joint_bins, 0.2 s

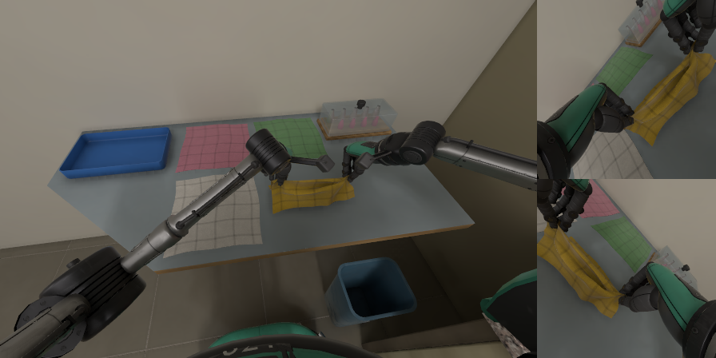R joints 35 78 -48 117 55 -47 31, 465 -295 92, 1 0 -100, 97 24 1, 1, tips 14 37 126, 20 52 126, 4 53 127, -13 48 122, -28 49 109. L joints 42 4 -57 96 11 -83 41, 474 -107 95, 2 -1 -100, -94 35 -2, 0, tips 14 -40 125, 22 -51 126, 4 -51 126, -12 -47 122, -28 -49 110. Torso joints 306. Base. Head -9 46. Camera 107 -12 539, 64 -10 -76, -15 -99 1

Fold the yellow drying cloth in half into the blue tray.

133 131 132 132 136 122 126 0 128 128 128 128 128 128 128 128 128 128 128 128 128 128 128 132 127 131 133 131 120 126 0 128 128 128 128 128 128 128 128 128 128 128 128 128 128 128 128 128 128 128 128 128
